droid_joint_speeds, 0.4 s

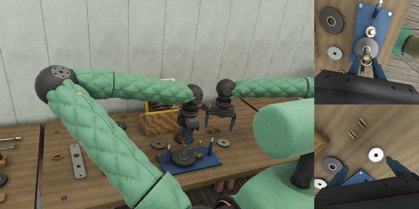R joints 112 50 -106 119 -77 85 -84, 660 -194 92, -1 0 -100, -50 -87 0, 110. L joints 123 34 -109 126 112 -75 -5, 560 34 130, 0 0 -100, -100 0 0, 33. Torso joints 486. Base. Camera -244 484 768, 83 -32 -47, -33 -94 6

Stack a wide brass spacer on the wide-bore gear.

[0.00, 0.00, 0.00, 0.00, 0.00, 0.00, 0.00, 0.00, -0.05, -0.02, -0.07, 0.03, -0.10, 0.08, 0.04, 1.00, 0.000, 0.000, 0.000, 0.000]
